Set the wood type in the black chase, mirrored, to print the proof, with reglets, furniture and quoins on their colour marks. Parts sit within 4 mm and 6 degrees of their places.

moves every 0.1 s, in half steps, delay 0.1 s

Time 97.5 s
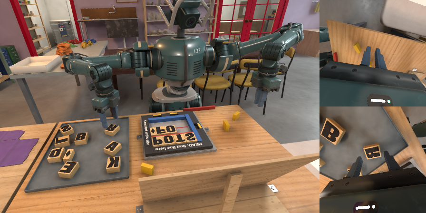C530 R443607403500600499540501592062e393560459 L599595413500600500515500401014e650534469

R500522500
R500528500
R500528500502500499500
R500522500
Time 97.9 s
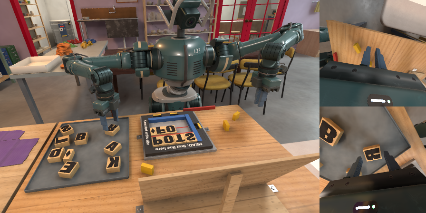C530 R443610403499600499540501592062e393560459 L599595413500600500515500401014e650534469

R500514500
hold
hold
R500500500500500500482
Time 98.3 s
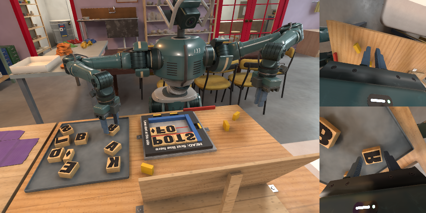C530 R443614403500600500540500592062e393561459 L599595413500600500515500401014e650534469

hold
hold
hold
hold
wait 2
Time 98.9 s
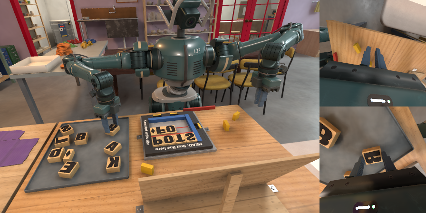C530 R443614403500600500540500592049e393561459 L599595413500600500515500401014e650534469

hold
R500498500500500500493
R500484500
R504466499
R522446497498496501500
R543434496500490500500e515470461
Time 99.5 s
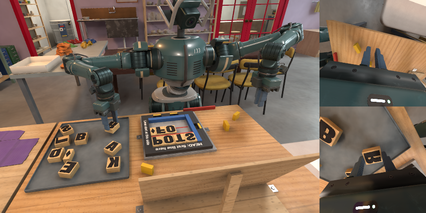C530 R444609403500600500540500592049e393560459 L599595413500600500515500401014e650534469

R572448496501484502504e524462438
R594472493500480500500e535460423
R605492492500476500500e544460418
R605498492502476499500
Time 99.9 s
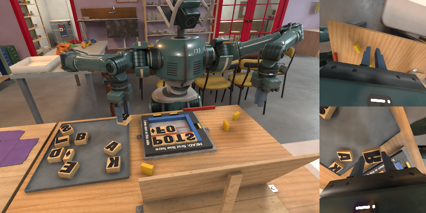C530 R461600401499600499527501596049e399553446 L599595413500600500515500401014e650534469

R605500492502478499500
R607500494499478498500
R607500494499476498500
R607500491499476498500
